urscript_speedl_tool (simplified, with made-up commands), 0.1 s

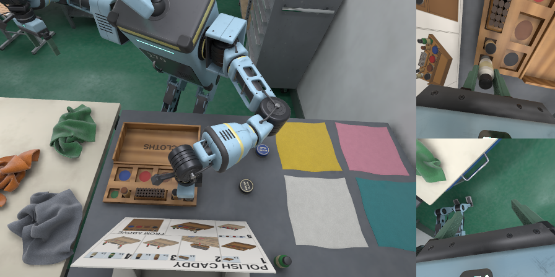R -672 566 814, 0 100 0, -89 0 45, 110. L -37 686 235, 0 100 0, 2 0 100, 32. Base. Camera 770, 4 84 54, 100 -4 0

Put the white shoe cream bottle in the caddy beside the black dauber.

right: speedl(in_tool([0.000, 0.000, 0.000, 0.00, 0.00, 0.00]), a=5)
right: rq_move(0)
left: speedl(in_tool([-0.001, 0.000, 0.020, 0.00, 0.00, 0.00]), a=5)
left: rq_move(190)
set_base([0.000, 0.000, 0.00])
